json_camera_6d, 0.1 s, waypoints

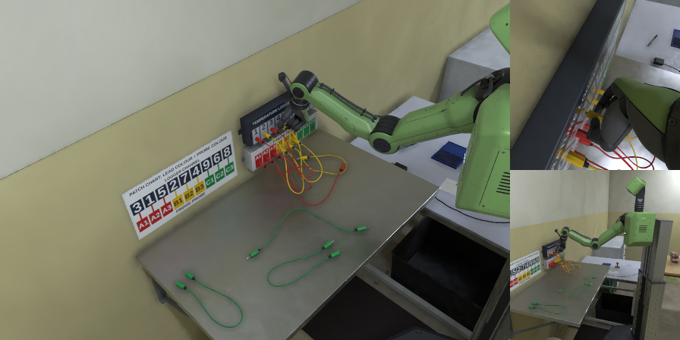R 91 -137 1469, -57 67 47, 61 -3 79, 1, tips 18 36 105, 18 58 108, 6 45 63, -10 44 55. Base. Camera 1030, -8 -76 -65
{"arm": {"position": [0.091, -0.137, 1.469], "rotation": [-0.543, -0.740, 0.397, 0.612, -0.026, 0.790], "gripper": 0.001, "thumb": [0.018, 0.036, 0.105], "index": [0.018, 0.058, 0.108], "middle": [0.006, 0.045, 0.063], "ring": [-0.010, 0.044, 0.055]}, "base": [0.000, 0.000, 0.000]}

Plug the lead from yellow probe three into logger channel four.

{"arm": {"position": [0.086, -0.142, 1.470], "rotation": [-0.545, -0.742, 0.391, 0.611, -0.032, 0.791], "gripper": 0.000, "thumb": [0.022, 0.057, 0.093], "index": [0.024, 0.035, 0.091], "middle": [0.006, 0.045, 0.063], "ring": [-0.010, 0.043, 0.055]}, "base": [0.000, 0.000, 0.001]}
